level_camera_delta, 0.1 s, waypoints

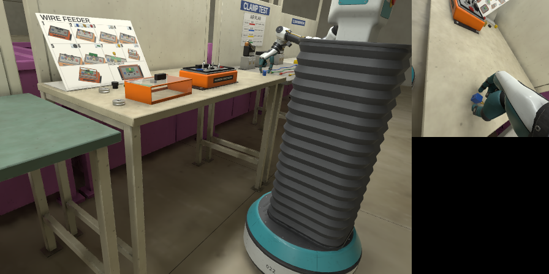R 385 210 1640, 0 100 0, -97 0 -23, 20, tips 15 23 124, 15 72 126, 6 44 74, -10 41 66, -22 39 60. Base. Camera 1089, 2 38 92, 100 -6 0

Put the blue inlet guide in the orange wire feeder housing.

R500500500500500500493t500504500i500494499m500500500r500500499l500500500 B500500500
